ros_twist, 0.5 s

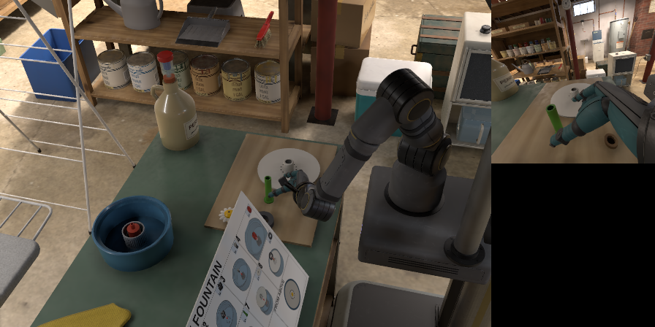R 400 57 86, 78 -22 -58, -27 -96 0, 50, tips 13 -5 105, 13 79 107, 5 37 62. Base. Camera 151 1020 1063, 25 -70 -67, -96 -28 -6

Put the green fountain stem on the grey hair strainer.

twist: {linear: {x: 0.000, y: 0.001, z: -0.003}, angular: {x: 0.00, y: 0.00, z: 0.00}}
gripper: {position: 0.039}
thumb: {thumb_x: 0.000, thumb_y: 0.021, thumb_z: 0.001}
index: {index_x: 0.000, index_y: -0.018, index_z: 0.001}
middle: {middle_x: 0.000, middle_y: 0.000, middle_z: 0.000}
cmd_vel: {linear: {x: 0.000, y: 0.000}, angular: {z: 0.000}}
